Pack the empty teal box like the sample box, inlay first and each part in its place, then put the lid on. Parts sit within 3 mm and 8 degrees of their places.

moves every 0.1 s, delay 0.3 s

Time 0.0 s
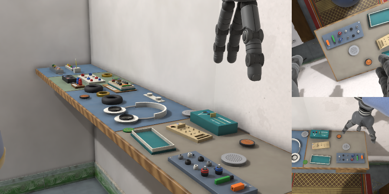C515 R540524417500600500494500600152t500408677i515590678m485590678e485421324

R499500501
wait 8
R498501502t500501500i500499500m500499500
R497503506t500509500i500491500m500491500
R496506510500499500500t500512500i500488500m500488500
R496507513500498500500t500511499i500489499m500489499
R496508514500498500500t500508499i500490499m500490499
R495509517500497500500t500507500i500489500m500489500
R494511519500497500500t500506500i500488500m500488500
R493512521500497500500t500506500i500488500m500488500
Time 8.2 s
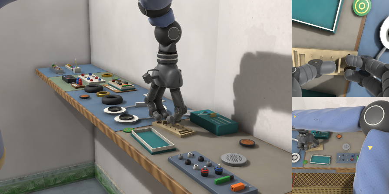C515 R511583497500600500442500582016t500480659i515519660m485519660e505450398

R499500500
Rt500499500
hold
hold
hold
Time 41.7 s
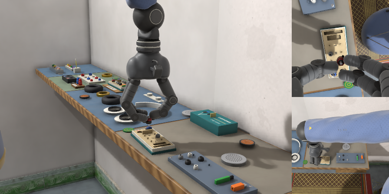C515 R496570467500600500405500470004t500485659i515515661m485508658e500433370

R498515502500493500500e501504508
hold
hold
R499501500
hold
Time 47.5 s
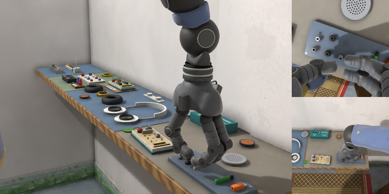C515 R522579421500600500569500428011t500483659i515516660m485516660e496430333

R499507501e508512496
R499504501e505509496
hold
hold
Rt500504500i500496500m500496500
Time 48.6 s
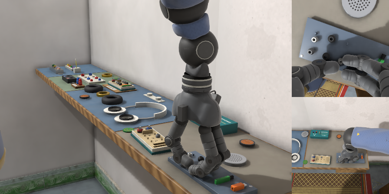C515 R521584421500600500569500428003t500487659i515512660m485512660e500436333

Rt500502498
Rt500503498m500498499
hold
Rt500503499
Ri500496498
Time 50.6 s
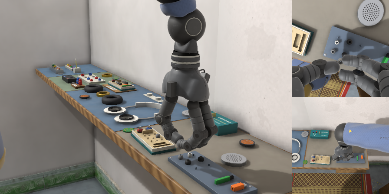C515 R515573431500600500569500428000t500487659i515512661m485508659e496429340

R472501546
R474502543
R477506537
R485512523
R492516512
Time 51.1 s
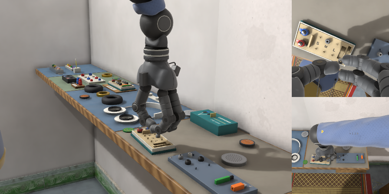C515 R500573455501600500569499428000t500487659i515512661m485508659e497429363

R497512504
R499505501
hold
hold
R499501500
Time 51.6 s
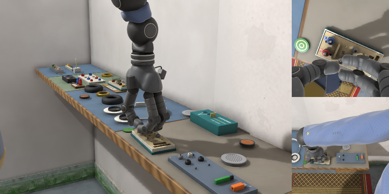C515 R494579466500600500569500428000t500487659i515512661m485508659e500433375

R499503500
R499504500
R499505500
R499505500
R499505500
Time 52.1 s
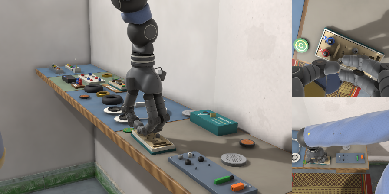C515 R494579466500600500569500428000t500487659i515512661m485508659e500433374

R499505500
hold
hold
hold
hold
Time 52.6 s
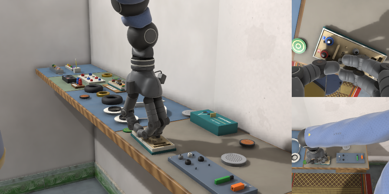C515 R494582466500600500569500428000t500487659i515512661m485508659e501435375

hold
Rt500501499i500498499
Rt500501500i500499500
Rt500498500i500502500m500502500
Rt500497500i500503500m500503500
hold
R499501501i500501500m500504501
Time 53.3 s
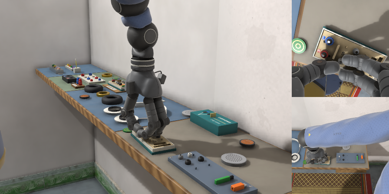C515 R494582466500600500569500428001t500487659i515512661m485508659e501435375

Rm500504501
hold
R500495500e496494498
R501485498e492488493
R506480489t500497500i500503500m500504501e491486482
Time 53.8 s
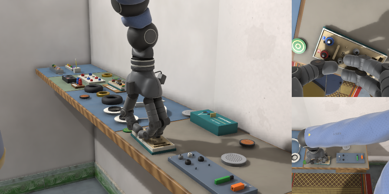C515 R494582466500600500569500428007t500484659i515515661m485513659e501435375

R514484475
R522491463i500503499m500503500
R527497457
R528500455e498498458
R528500454
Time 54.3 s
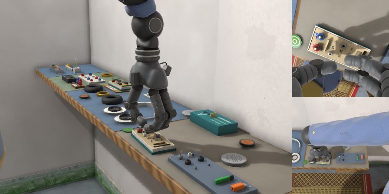C515 R498574459501600500569500428012t500482659i515517661m485516660e498430368

R526500456
R524502460
R519506469
R512511481e501504490
R505511491
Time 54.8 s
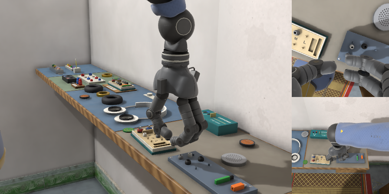C515 R513574435500600501569501428013t500481659i515518660m485517660e497430344

R501506497
hold
hold
hold
hold
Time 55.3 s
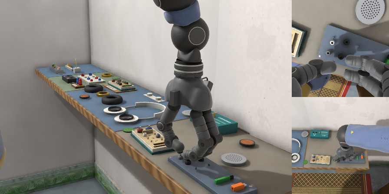C515 R518578427500600500569500428013t500481659i515518660m485517660e498432337

hold
R499500502
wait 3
R499505501
R500510501
R500513501
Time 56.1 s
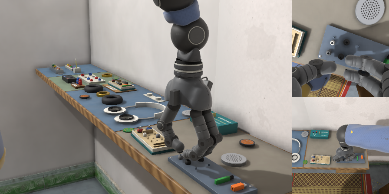C515 R518578427500600500569500428013t500481659i515518660m485517660e498432337

R499512501
R498509501
R499506501
R499504500
hold
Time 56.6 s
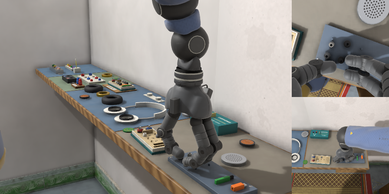C515 R518582428500600500569500428013t500481659i515518660m485517660e500435338

hold
Rt500505500i500496500m500496500
Rt500506500i500495500m500495500
hold
Rt500504500i500495500m500495500
Rt500499499i500499500m500495500
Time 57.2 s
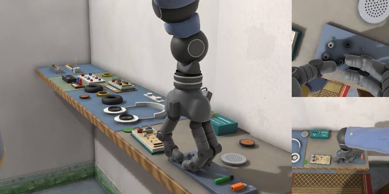C515 R518584427500600500569500428012t500482659i515517660m485517660e501436339

Rt500499499i500500499m500495500
Rt500501499i500498499m500500499
Rt500503499i500497499m500500499
Rt500504498
hold
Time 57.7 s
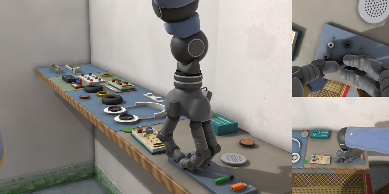C515 R518584427500600500569500428004t500485659i515514660m485509660e501436339

Ri500496498
hold
hold
hold
R500500501
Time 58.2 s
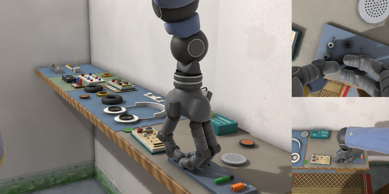C515 R518584427500600500569500428003t500486659i515515661m485509659e501435339

R500498501
R499497501
R499495501
R499493501
R499490502
